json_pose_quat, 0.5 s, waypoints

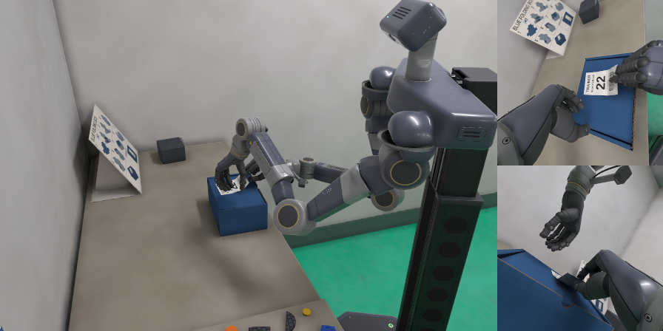R 524 -156 110, 82 23 -53, 49 21 85, 0, tips 15 42 123, 17 52 125, 6 45 62, -10 43 56, -22 42 51. L 533 -43 146, -17 8 -98, -89 41 19, 31, tips 15 -24 125, 21 -69 125, 4 -70 125, -12 -70 122, -27 -73 109. Base. Camera 294 1091 816, 15 -88 -46, -99 -16 -2
{"right": {"position": [0.524, -0.156, 0.110], "rotation": [0.308, 0.504, 0.713, 0.378], "gripper": 0.000, "thumb": [0.015, 0.042, 0.123], "index": [0.017, 0.052, 0.125], "middle": [0.006, 0.045, 0.062], "ring": [-0.010, 0.043, 0.056], "little": [-0.022, 0.042, 0.051]}, "left": {"position": [0.533, -0.043, 0.146], "rotation": [0.052, 0.539, -0.837, -0.079], "gripper": 0.031, "thumb": [0.015, -0.024, 0.125], "index": [0.021, -0.069, 0.125], "middle": [0.004, -0.070, 0.125], "ring": [-0.012, -0.070, 0.122], "little": [-0.027, -0.073, 0.109]}, "base": [0.000, 0.000, 0.000]}

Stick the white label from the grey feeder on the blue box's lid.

{"right": {"position": [0.523, -0.154, 0.111], "rotation": [0.319, 0.519, 0.702, 0.369], "thumb": [0.022, 0.053, 0.119], "index": [0.019, 0.038, 0.119], "ring": [-0.011, 0.044, 0.055]}, "left": {"position": [0.559, -0.089, 0.137]}}
